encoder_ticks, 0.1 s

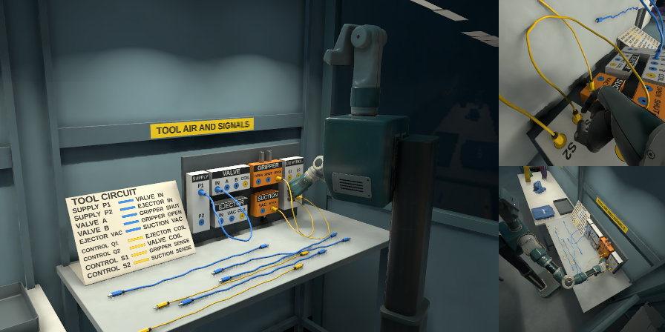R joints 15 64 -17 70 95 -43 -123, 569 -541 129, 65 -43 -63, 26 90 -35, 7, tips 15 31 106, 18 61 109, 6 45 63, -10 43 56, -22 42 51. Torso joints 852. Base. Camera -340 1050 661, 58 -79 -21, -81 -59 1
2219,2779,1850,2844,3126,1556,644,7,15,31,106,18,61,109,6,45,63,-10,43,56,-22,42,51,852,0,0,2048

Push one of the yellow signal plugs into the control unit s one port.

2054,2924,1866,3016,3153,1672,856,15,16,26,107,18,68,108,6,44,68,-10,42,60,-22,41,54,852,0,0,2048
